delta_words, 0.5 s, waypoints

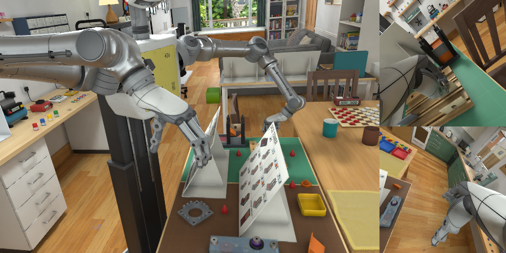R -46 279 509, 0 100 0, 87 0 -49, 104, tips 9 -10 133, 25 112 135, 6 113 135, -11 113 131. L 385 699 1373, -8 100 2, 98 8 -17, 0, tips 17 -42 134, 26 -57 135, 7 -57 135, -11 -45 61. Base. Camera 769, -3 40 91, 100 8 0

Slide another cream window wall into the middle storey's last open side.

R right 0 tipaway 0t500500500m500500500 L left 42 up 70 near 29 ccw 15 tipright 1t501488496i498507497m499505498r500500499 B500500500
